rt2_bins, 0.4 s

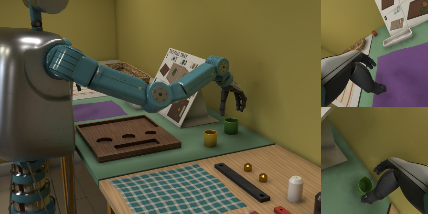R 700 -368 894, -1 0 -100, 100 0 -1, 82, tips 15 -2 124, 21 95 125, 4 95 125. L 421 299 912, 0 0 -100, -96 -29 0, 66, tips 15 -7 125, 21 -87 125, 4 -88 125. Base. Camera -492 -1432 1400, 59 75 -30, 78 -62 -2

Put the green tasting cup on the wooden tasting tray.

0 129 128 128 128 128 128 37 128 128 128 128 128 128 128 128 128 128 128 128 128 128 128 81 128 128 128 128 128 128 128 128 128 128 128 128
